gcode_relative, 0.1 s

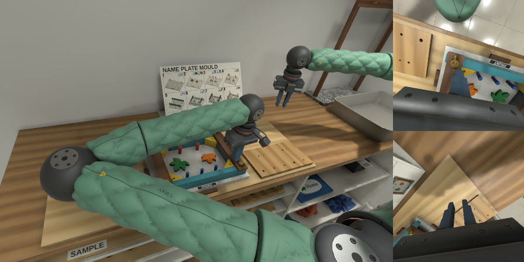R 682 -125 181, 0 0 -100, -47 -88 0, 19. L 502 184 100, 0 0 -100, -9 100 0, 0. Camera 26 570 647, 73 -33 -60, -35 -93 9

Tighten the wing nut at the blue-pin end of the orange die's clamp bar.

T1 G91 G1 X0.6 Y-0.1 Z-0.4
T2 G91 G1 X-1.4 Y0.1 Z3.7 A0.0 B0.0 C-1.0 S0.8
